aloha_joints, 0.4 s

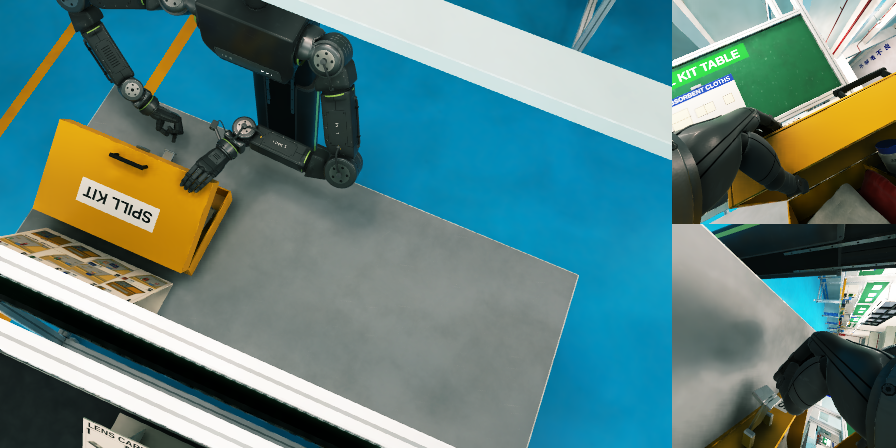R joints 46 77 -109 118 135 -15 -173, 269 -210 54, 59 37 -72, -64 75 -14, 0, tips 18 37 68, 15 40 104, 5 36 63, -8 34 56, -19 32 51. L joints 35 29 -88 122 -49 -73 99, 430 -37 222, 68 -37 -64, -68 0 -73, 63, tips 13 -1 105, 17 -77 106, 3 -77 105, -10 -77 102, -23 -80 90. Torso joints 836. Base. Camera 1027 550 1894, -36 -10 -93, -40 91 6
[0.603, 0.506, -1.528, 2.137, -0.855, -1.280, 1.732, 0.79, 0.013, -0.001, 0.105, 0.017, -0.077, 0.106, 0.003, -0.077, 0.105, -0.010, -0.077, 0.102, -0.023, -0.080, 0.090, 0.801, 1.351, -1.896, 2.058, 2.364, -0.263, -3.022, 0.00, 0.018, 0.037, 0.068, 0.015, 0.040, 0.104, 0.005, 0.036, 0.063, -0.008, 0.034, 0.056, -0.019, 0.032, 0.051, 0.836, 0.000, 0.000, 0.000]

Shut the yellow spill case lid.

[0.347, 0.479, -1.498, 1.921, -1.318, -1.171, 1.919, 0.81, 0.013, -0.001, 0.105, 0.017, -0.079, 0.105, 0.003, -0.079, 0.105, -0.010, -0.078, 0.102, -0.024, -0.083, 0.088, 0.801, 1.350, -1.895, 2.056, 2.365, -0.264, -3.022, 0.00, 0.018, 0.037, 0.068, 0.014, 0.040, 0.104, 0.006, 0.037, 0.062, -0.008, 0.034, 0.056, -0.018, 0.032, 0.051, 0.836, 0.000, 0.000, 0.000]
